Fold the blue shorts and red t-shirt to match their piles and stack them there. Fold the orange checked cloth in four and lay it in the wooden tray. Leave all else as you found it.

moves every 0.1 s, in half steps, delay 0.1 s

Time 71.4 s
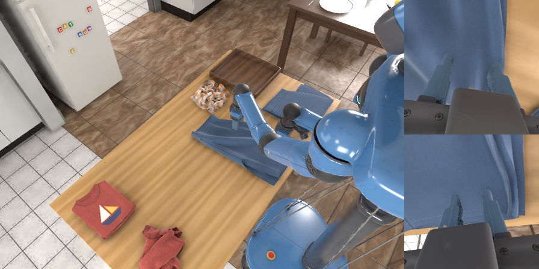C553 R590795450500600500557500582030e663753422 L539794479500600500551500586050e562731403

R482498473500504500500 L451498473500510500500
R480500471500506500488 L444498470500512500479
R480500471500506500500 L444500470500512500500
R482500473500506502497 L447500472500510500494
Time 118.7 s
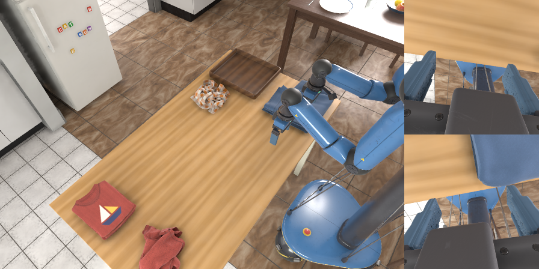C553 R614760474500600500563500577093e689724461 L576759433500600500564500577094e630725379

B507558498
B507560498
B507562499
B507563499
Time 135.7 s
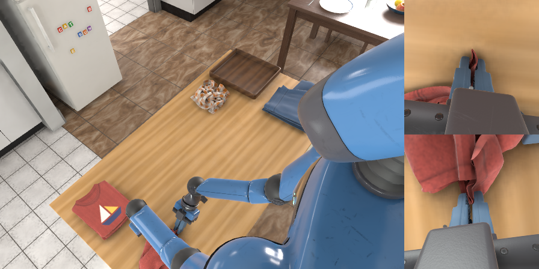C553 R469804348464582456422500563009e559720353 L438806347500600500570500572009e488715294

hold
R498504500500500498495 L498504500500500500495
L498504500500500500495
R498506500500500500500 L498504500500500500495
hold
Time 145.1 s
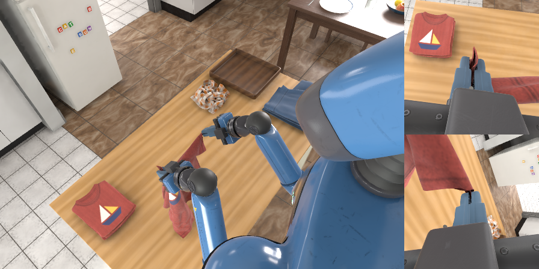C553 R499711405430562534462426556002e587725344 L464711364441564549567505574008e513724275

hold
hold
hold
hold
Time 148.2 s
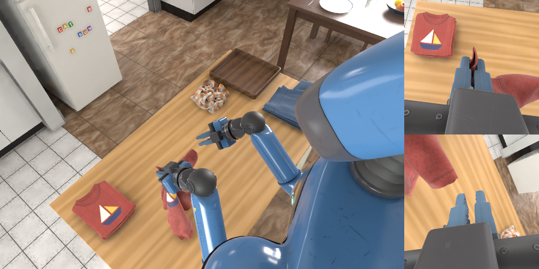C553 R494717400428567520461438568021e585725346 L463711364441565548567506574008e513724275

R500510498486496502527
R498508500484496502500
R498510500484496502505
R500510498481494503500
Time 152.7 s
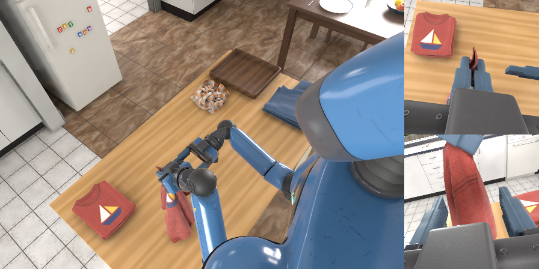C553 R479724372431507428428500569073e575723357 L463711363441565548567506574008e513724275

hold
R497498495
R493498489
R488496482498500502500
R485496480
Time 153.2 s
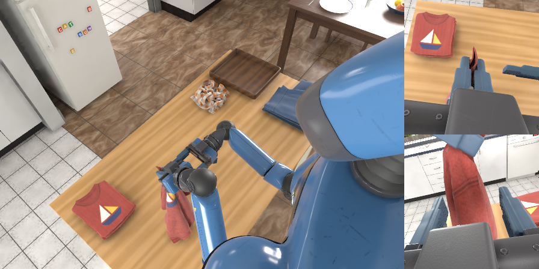C553 R478724371431507428428500569073e575723356 L463711364441565548567506574008e513724275

R485496478498500502500
R485496478
R485496478498500502500
R485494480
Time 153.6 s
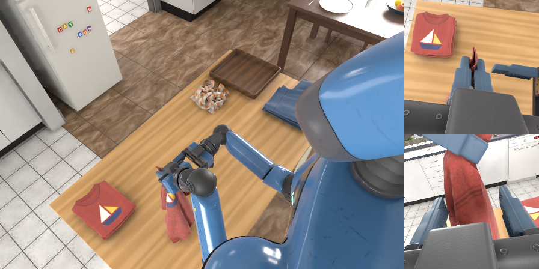C553 R474723366431505428428500569073e575724355 L463711363441565548567506574008e513724275

R488496482
R492498489500500502500
R497498493
hold
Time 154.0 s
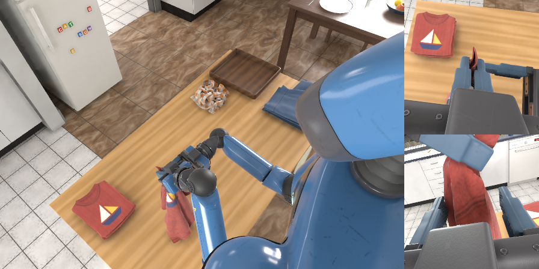C553 R471723363431503428428500569073e574724355 L463711363441565548567506574008e513724275

hold
hold
R500500500500500500487
hold
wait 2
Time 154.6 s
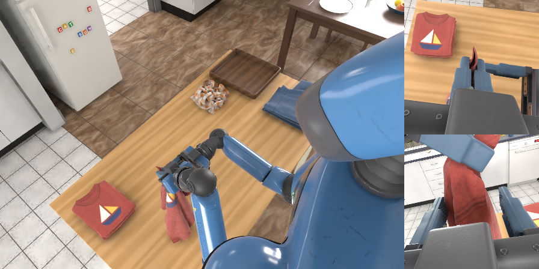C553 R471722362431503428428499569073e574724354 L463711364441565548567506574008e513724275

hold
hold
R500500500500500500488
hold
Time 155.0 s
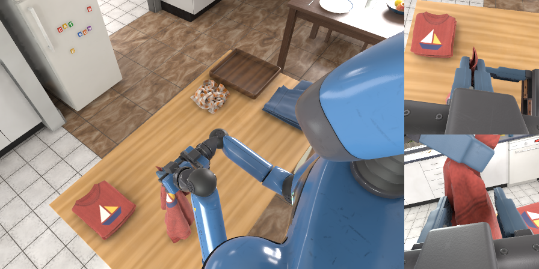C553 R471722362431503428428499569060e574724354 L463711364441565548567506574008e513724275

hold
hold
R502498500500500500490
R502498500500500500490
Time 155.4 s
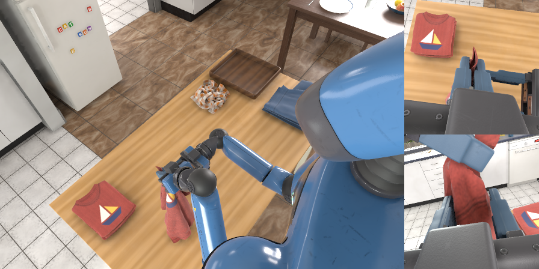C553 R471723362431503428428499569048e574724355 L463711364441565548567506574008e513724275

R500500498500500500497
hold
R500500500
hold
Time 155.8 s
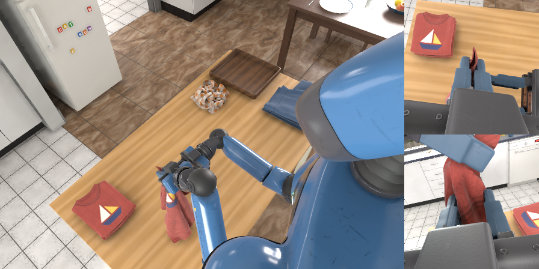C553 R471722362431503428428500569035e574724354 L463711364441565548567506574008e513724275

R500498500500500500490
hold
R500500500500500500497
hold
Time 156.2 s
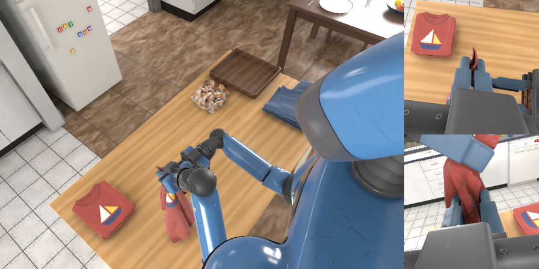C553 R471722362431503428428500569025e574724355 L463711364441565548567506574008e513724275

hold
hold
R500500500500500500490
hold
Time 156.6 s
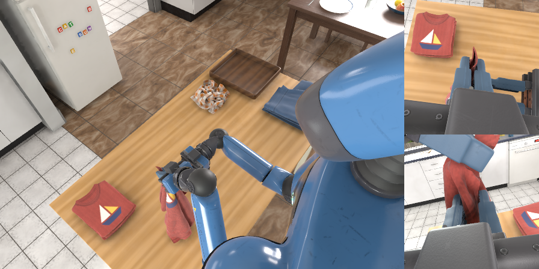C553 R471722362431503428428500569015e574724355 L463711364441565548567506574008e513724275

hold
hold
R502498498500500500494
R502498498500500500494
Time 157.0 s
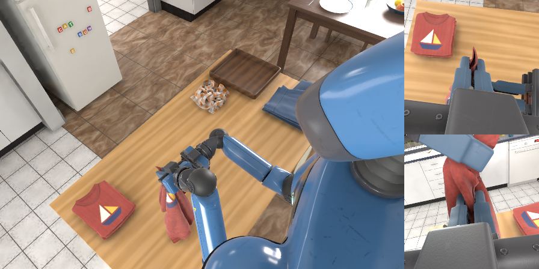C553 R471722362431503428428500569007e574724355 L463711364441565548567506574008e513724275

R500500500
hold
hold
hold
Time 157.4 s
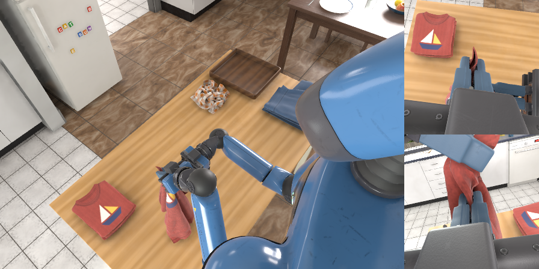C553 R471722362431503428428500569007e574724355 L463711364441565548567506574008e513724275

hold
hold
hold
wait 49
L500498500500500502510
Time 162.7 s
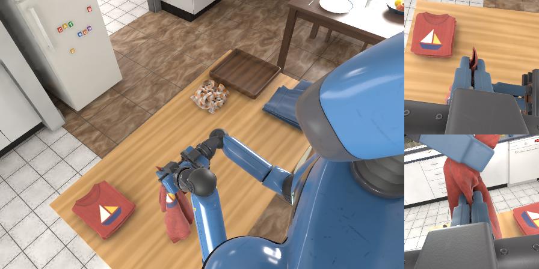C553 R471722362431503428428500569007e574724355 L463711364441565548567506574008e513724275

L500498500500500502532
L500500498
L503498496500500500536
L506484485500502500500
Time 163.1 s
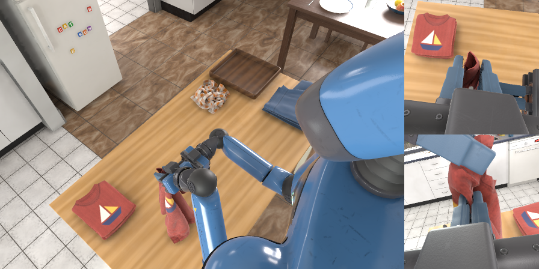C553 R471723362431503428428500569007e574724355 L463711363440564548567507574031e513724275

L510468471498504498511
L510460461499504496500
L506460456499504494500
L499474462497506495500
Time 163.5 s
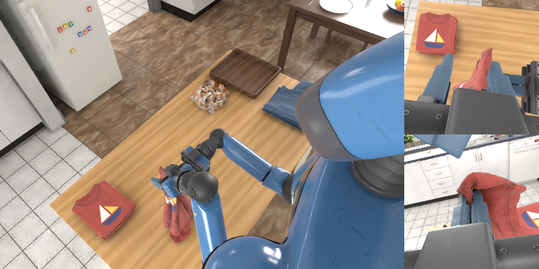C553 R471723362431503428428500569007e574724355 L465704357443566549569506572050e513724275

L492490471497508495505
L487500476497508495500
L490502486
hold
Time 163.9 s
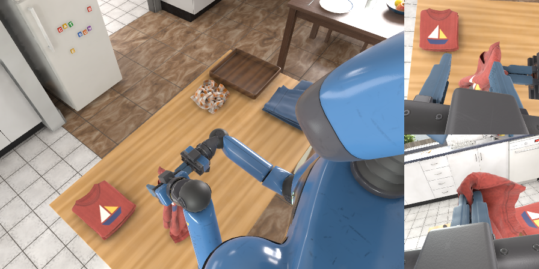C553 R471723362431503428428500569007e574724355 L463702350448569551573505568055e512724274

L500500500
hold
hold
hold
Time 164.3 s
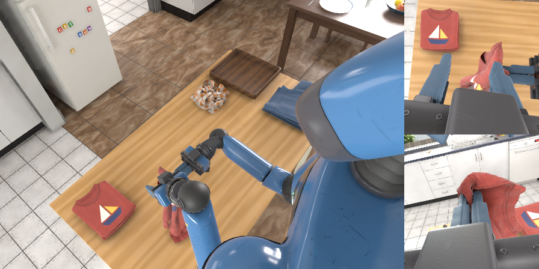C553 R471722362431503428428500569007e574724355 L463702350448569551573505568055e512724274

hold
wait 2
R502494502502502498500 L498504498498504498506
R503488505505504497500 L495510495499508496508
R505484507507506495500 L491516491499512494500
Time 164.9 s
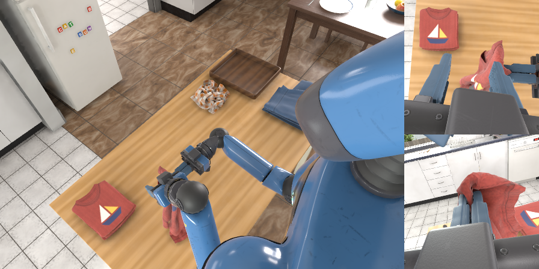C553 R471722363430505429429499570007e574724354 L463703350450570551575505566055e512724274

R505480507507506495500 L490518486499518492500
R505476507507506495500 L490518484501520492500
R505476509509508495500 L492520485501518492500
R505478511509508495500 L490520486501518494500
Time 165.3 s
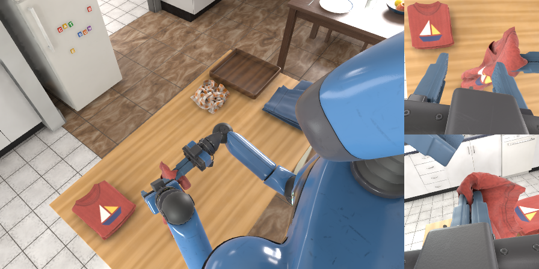C553 R473717364427512433432498573007e576724354 L460707347461572557583500556063e512724270

R505478509509506493500 L490520486503520494503
R505476509509506493500 L490520486503522494500
R505476509509506495500 L490522486503522494505
R505478509509506495500 L490522488505520495500
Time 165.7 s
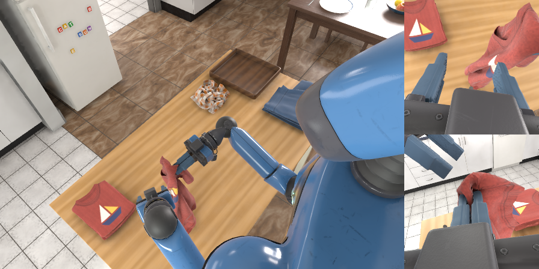C553 R474712367424520438436496577007e576724353 L458712344475573564591495542068e513725266

R505478509509506495500 L490520488507520495500
R505478509509506495500 L490520486507522497500
R505478509509508495500 L490522486507522497500
R505478509511508495500 L490522486508522497500
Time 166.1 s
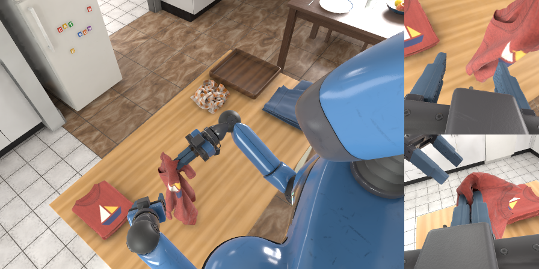C553 R475708369422527443440493580007e576724354 L456717341489570570596490525068e514725264

R505476509511506495500 L488520486508522499504
R505476509509506495500 L488520488510520499500
R505478509509506495500 L490520488512520500505
R505478509511506495500 L490522486512522500500
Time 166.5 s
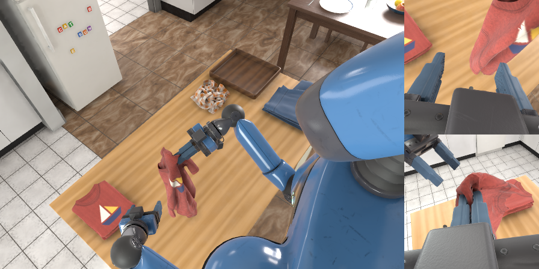C553 R476702371421534450444489582007e574724355 L453722339502564577599488508073e514725264

R505478509511506495500 L490522486512522500500
R505478509511506495500 L490520486514520500500
R505478509511506495500 L490520486514520500503
R505478507509506495500 L490522488514520502500
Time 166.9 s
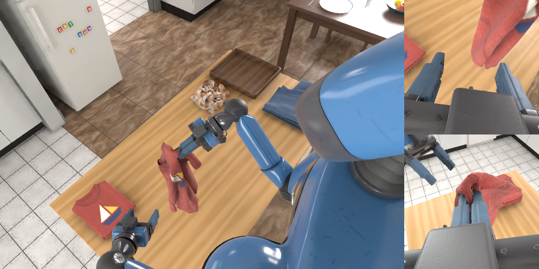C553 R477698373420541457447484583007e572723357 L451726336515556582599488490076e512725264

R505476509508506497500 L490522488516520502500
R505478509510506497500 L490520486518520503500
R505478509511506495500 L490520486520520503500
R505478509511506495500 L490520488520520505500
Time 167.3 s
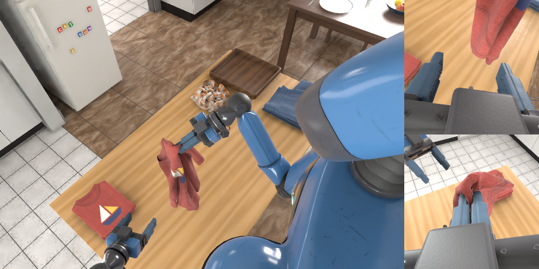C553 R478693375419547464451479584007e569722359 L448731333528545585596492473076e508724265

R505476509511506495500 L490522486520518505504
R505476509511506495500 L490522486522516503500
R505478509510504497500 L490520488522516503500
R505484507508504497500 L491516491516514504500
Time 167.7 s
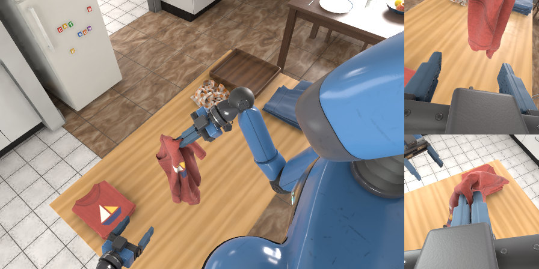C553 R479688377420552472454474585007e565721362 L446736330539531587591500459080e503724265

R503488505506504499500 L495510493512510504500
L499504496
R502496500
hold
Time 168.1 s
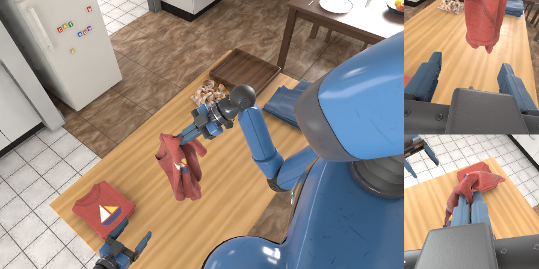C553 R480686378419554476455471585007e563720364 L445738329543525586589506454080e498723266

L500500500
hold
hold
hold
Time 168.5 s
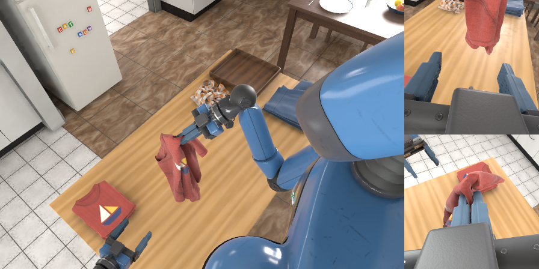C553 R480686378419554476455471585007e562720364 L445738329543526586589505454080e498723266

hold
hold
hold
hold
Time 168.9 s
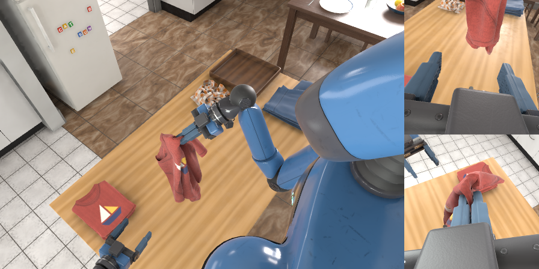C553 R480686378419554476455471585007e562720364 L445738329543526586589505454080e498723266

hold
hold
hold
hold
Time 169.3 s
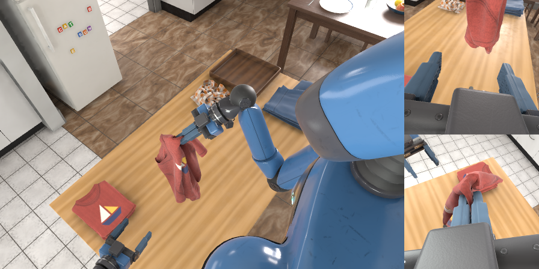C553 R480686378419554476455471585007e563720364 L445738329543526586589505454080e498723266

hold
hold
hold
hold
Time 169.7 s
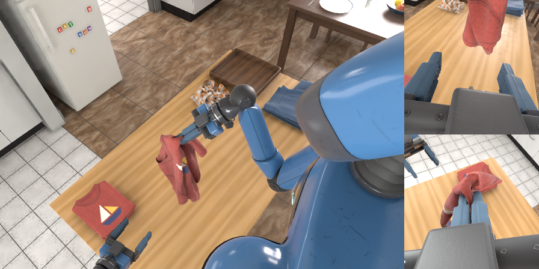C553 R480686378419554476455471585007e562720364 L445738329543526586589505454080e498723266

hold
hold
hold
hold
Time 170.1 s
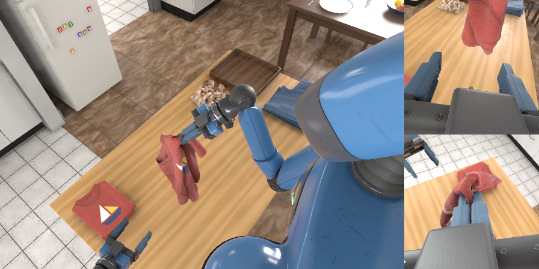C553 R480686378419554476455471585007e563720364 L445738329543526586589505454080e498723266

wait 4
R500500500502496500500
R498500498502490500500
R499498496502484500500
R499498496504480503500
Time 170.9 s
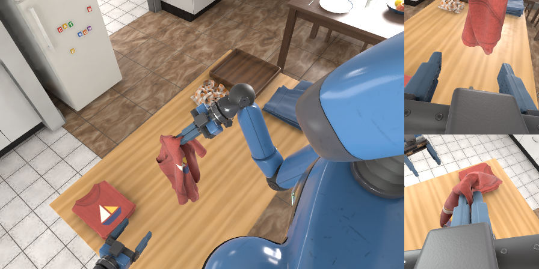C553 R480686377421554472451470582007e562719364 L445738329543526586589505454080e498723266

R499500496503480505500
R499500496501480504500
R499498496503480505500
R499498496503480505500
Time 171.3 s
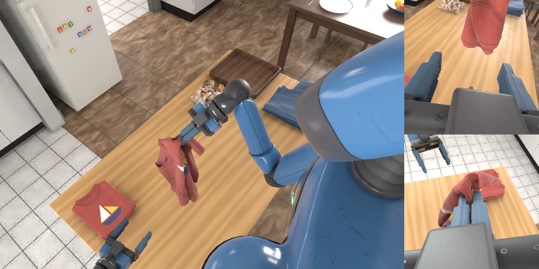C553 R479686376424553461440467572007e560718367 L445738329543526586589505454080e498723266

R499500494503478505500
R499500494503478507500
R499500496501480506500
R499500496501480506500
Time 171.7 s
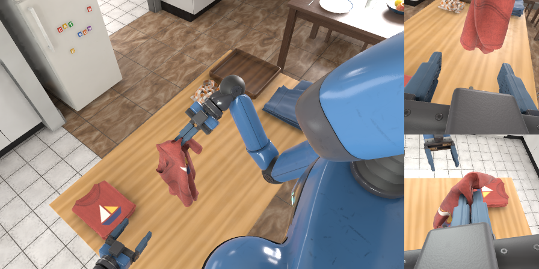C553 R479686375430551450430462561007e558717370 L445738329543526586589505454080e498723266

R499498496503480508500
R499498496503480508500
R497500493501480508500
R497500493501480510500
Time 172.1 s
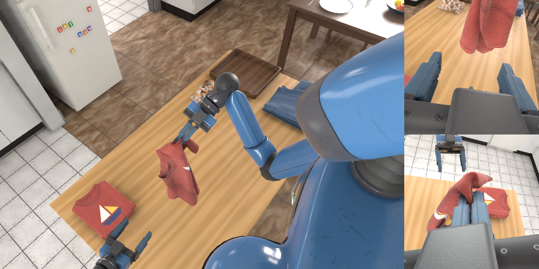C553 R478686374435548441424457549007e557716372 L445738329543526586589505454080e498723266

R499498496503480510500
R499498496503480510500
R499500496501484508500
R500500498499490506500
